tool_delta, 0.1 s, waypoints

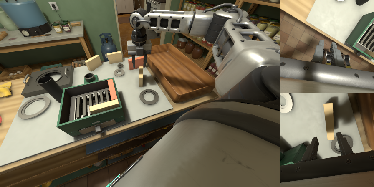R -5 324 479, 0 100 0, 100 0 8, 46. L -416 188 60, -16 96 21, 78 0 62, 18. Base. Head -38 50. Camera 476, 0 76 64, 100 0 0

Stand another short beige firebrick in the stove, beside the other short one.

R517510514500500513500 L500500499500499501500 E502500
